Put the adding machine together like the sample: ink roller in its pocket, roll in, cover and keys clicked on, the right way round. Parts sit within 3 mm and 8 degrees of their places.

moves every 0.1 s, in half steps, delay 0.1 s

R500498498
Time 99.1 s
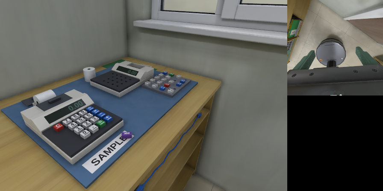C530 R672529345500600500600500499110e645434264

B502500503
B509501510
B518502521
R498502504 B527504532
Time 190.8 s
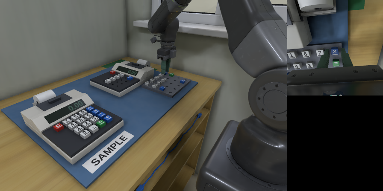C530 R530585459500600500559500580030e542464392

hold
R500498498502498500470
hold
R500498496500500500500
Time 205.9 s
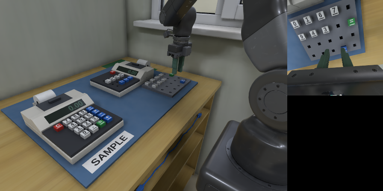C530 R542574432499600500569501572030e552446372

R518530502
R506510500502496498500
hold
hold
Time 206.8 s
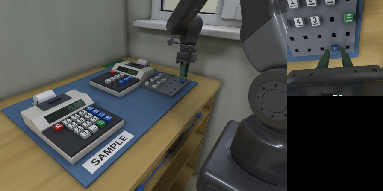C530 R548582434500600500559500581030e552449377

R500514498
R500510498
R500506498
hold
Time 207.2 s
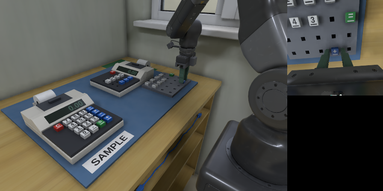C530 R548585434500600500559500581030e551451380

hold
R500498498500500500470
hold
hold
hold
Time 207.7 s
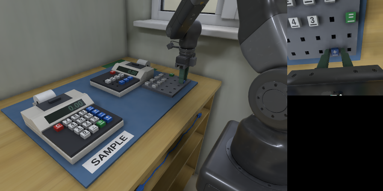C530 R548586434500600500559500581026e551451380

hold
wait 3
R502488498
R498474496500502500500
R480454492500512500500
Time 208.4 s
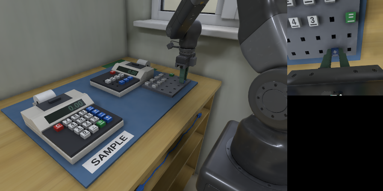C530 R548585434500600500559500581019e551451379

R456440484500526500500
R422446474500546500500
R394462469500564500500
R380480465500572500500
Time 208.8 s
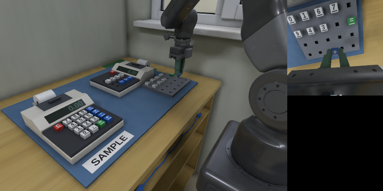C530 R539574431500600500574500568019e550446371

R378490465500574502500
R380492465500574502500
R380492465500574502500
R378494465500574502500
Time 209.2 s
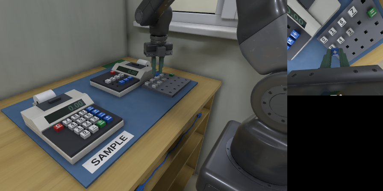C530 R512571423501600500598499520019e539446364

R380496465500574502500
R382500465500572500500
R390506467500568500500
R416518474500552502500
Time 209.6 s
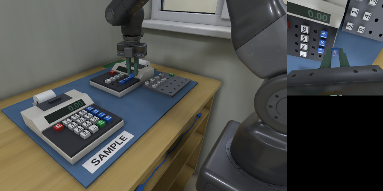C530 R486570416501600500594499466019e527450360

R446526484500534502500
R476518492500518502500
hold
hold
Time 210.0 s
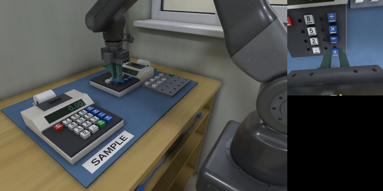C530 R473575412501600500581499441019e519455360

hold
R502510500
R502520500
R502522500
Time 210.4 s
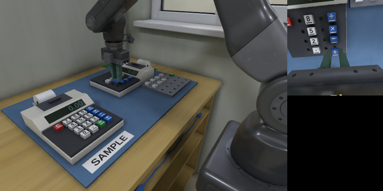C530 R473575412500600500581500441019e519455360

R500516500
R500516498
R502518498
R502518498
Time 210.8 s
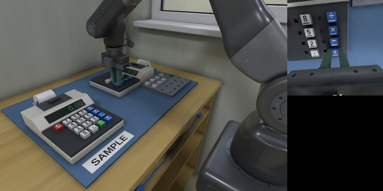C530 R473580412500600500581500441019e517457361

R502524498
hold
R502522498
R502510498
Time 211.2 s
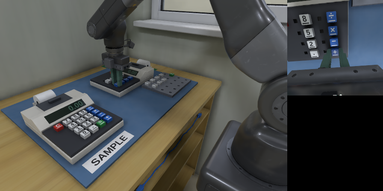C530 R473580412500600500581500441019e516457362

R502496498
R502492498
hold
hold
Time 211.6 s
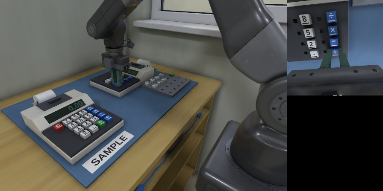C530 R473580412500600500581500441019e517457361

R502496498500500500510
R502498498500500500508
hold
R502500498
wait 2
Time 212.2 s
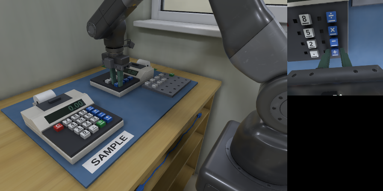C530 R473580412500600500581500441027e517457361

hold
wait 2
R500488500
R502474500500498500500
R508454502500486500500
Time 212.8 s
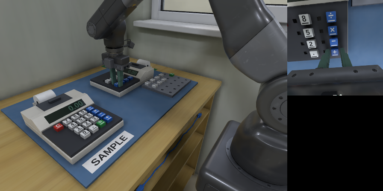C530 R473579412500600500581500441027e517457361

R516442504500472500500
R526452508500452500500
R534472512500436500503
R538490514500430500500
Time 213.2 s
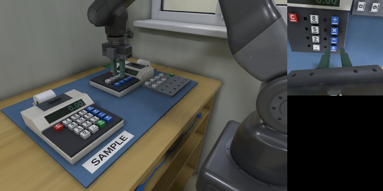C530 R476569413500600500591500459027e523452359

R540500512500430500500
R540504512500428500500
R538502512500428500500
R538502512500428500500
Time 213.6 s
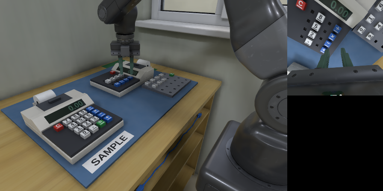C530 R484569416500600500599500511030e527450360

R538502512500428500500
R538502512500428500500
R538502512500428500500
R538502512500428500500
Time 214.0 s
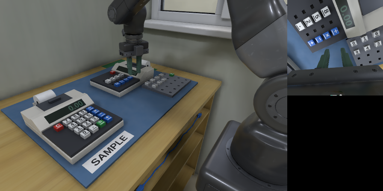C530 R492569419500600500580500560030e530449362

R538502512500428500500
R538502512502428500500
R538502512502430500500
R536502512500430500500
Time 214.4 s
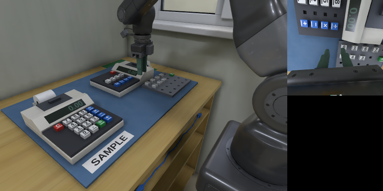C530 R500570422500600500537500593030e534448363

R538502512500428500500
R538502512500428500500
R538502512500428500500
R536502512502428500500
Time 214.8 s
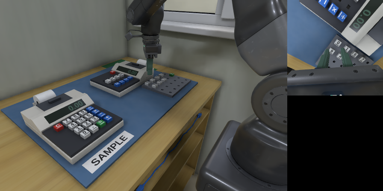C530 R508571425500600500485500599030e537448365

R538504512502428500500
R538512510500430500500
R534524510500434500500
R524538508500450500500
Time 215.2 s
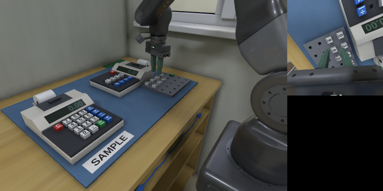C530 R516573428500600500437500578030e540448368

R516546504500470500500
R508532500
R504510498502496500500
hold
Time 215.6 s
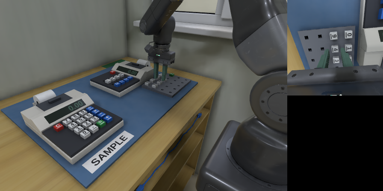C530 R520581429500600499419500559030e539451373

hold
hold
hold
R500506498
R500516498
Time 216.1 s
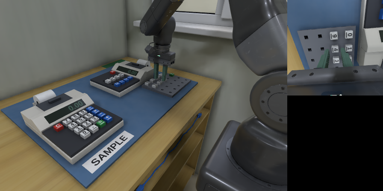C530 R520581429500600500419500559030e539451373

R500518498
R500514498
R502510498
R502506498
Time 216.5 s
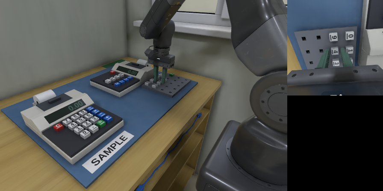C530 R520584429500600500419500559030e537453375

hold
R500500498
R500500498500500500470
hold
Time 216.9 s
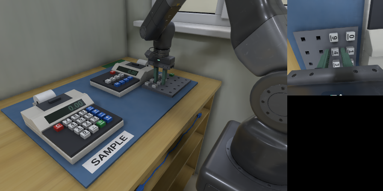C530 R520586429500600500419500559030e537453375

hold
hold
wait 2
R500486498
R500472498500502500500
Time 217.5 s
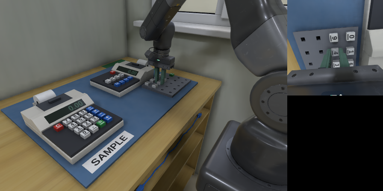C530 R520586429500600500419500559019e537453375

R494450500500506500500
R484432500500514500500
R460428502500534498500
R436438506500552500500
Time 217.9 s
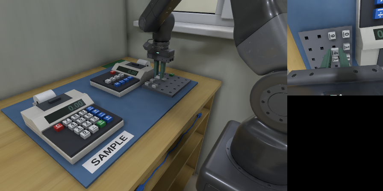C530 R518576429500600500422500563019e540449370

R422460508500562500500
R418480508500566500500
R418492508500568500500
R418494508500568500500
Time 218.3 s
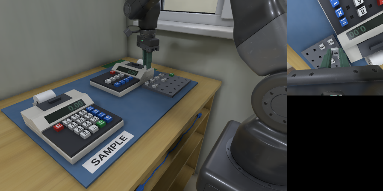C530 R502567431500600500456500590019e535449367

R420494508500566502500
R420494508500566502500
R420494508500568500500
R420496508500568500500
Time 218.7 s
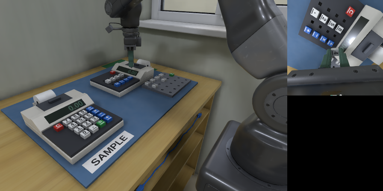C530 R485566433500600500505500600019e526455369

R422510508502566500500
R428526508502560500500
R450542504500540502500
R476546502500522502500
